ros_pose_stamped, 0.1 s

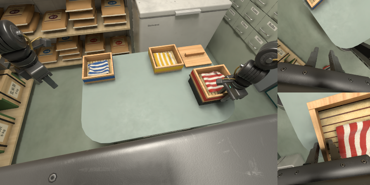R 342 -500 87, 0 0 -100, 100 -1 0, 28. L 460 281 260, 0 -1 -100, -76 -64 0, 31. Camera 115 -12 686, 48 -9 -87, -18 -98 0
right_pose: {position: {x: 0.3421, y: -0.5003, z: 0.0872}, orientation: {x: 0.709, y: 0.705, z: 0.000, w: 0.001}}
right_gripper: {position: 0.0279}
left_pose: {position: {x: 0.4595, y: 0.2807, z: 0.2604}, orientation: {x: 0.907, y: -0.421, z: 0.004, w: 0.004}}
left_gripper: {position: 0.0310}

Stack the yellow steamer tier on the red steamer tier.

right_pose: {position: {x: 0.3422, y: -0.5004, z: 0.1020}, orientation: {x: 0.709, y: 0.705, z: 0.000, w: 0.001}}
left_pose: {position: {x: 0.4596, y: 0.2807, z: 0.2603}, orientation: {x: 0.907, y: -0.421, z: 0.004, w: 0.004}}
